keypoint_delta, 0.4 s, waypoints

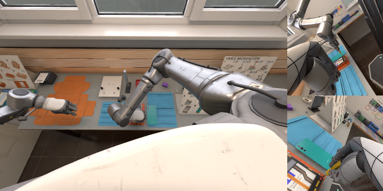R -24 723 232, 6 100 2, 100 -6 6, 4, tips 17 42 133, 26 62 135, 7 63 135, -11 36 73. L -407 596 218, 30 95 0, -95 30 0, 0, tips 23 -48 87, 19 -50 134, 6 -47 80, -11 -44 71. Base. Head -18 60. Camera 836, 0 87 50, 100 0 0

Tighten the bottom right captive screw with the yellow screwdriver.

R500502505509499502494499478t504519493i498491497m499490495r500500500 L500500500t500500500i499499500m500500500r500500500 B500500500 E501500
